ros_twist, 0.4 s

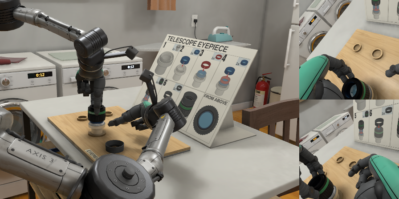R 526 18 70, -45 77 -44, 87 50 0, 40, tips 15 9 125, 16 85 126, 6 44 74, -9 40 66, -21 39 60. L 489 81 94, -1 0 -100, -46 -89 0, 42, tips 15 -17 124, 24 -74 125, 6 -74 125, -10 -43 56, -22 -42 51. Camera 44 -739 398, 59 76 -29, 80 -60 3

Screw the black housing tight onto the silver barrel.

right_twist: {linear: {x: 0.000, y: 0.000, z: 0.000}, angular: {x: 0.00, y: 0.00, z: 0.00}}
right_gripper: {position: 0.040}
right_thumb: {thumb_x: 0.000, thumb_y: 0.000, thumb_z: 0.000}
right_index: {index_x: 0.000, index_y: 0.000, index_z: 0.000}
right_middle: {middle_x: 0.000, middle_y: 0.000, middle_z: 0.000}
right_ring: {ring_x: 0.000, ring_y: 0.000, ring_z: 0.000}
right_little: {little_x: 0.000, little_y: 0.000, little_z: 0.000}
left_twist: {linear: {x: 0.002, y: 0.000, z: -0.019}, angular: {x: 0.00, y: 0.00, z: 0.00}}
left_gripper: {position: 0.027}
left_thumb: {thumb_x: 0.000, thumb_y: 0.000, thumb_z: 0.000}
left_index: {index_x: 0.000, index_y: 0.000, index_z: 0.000}
left_middle: {middle_x: 0.000, middle_y: 0.000, middle_z: 0.000}
left_ring: {ring_x: 0.000, ring_y: 0.000, ring_z: 0.000}
left_little: {little_x: 0.000, little_y: 0.000, little_z: 0.000}
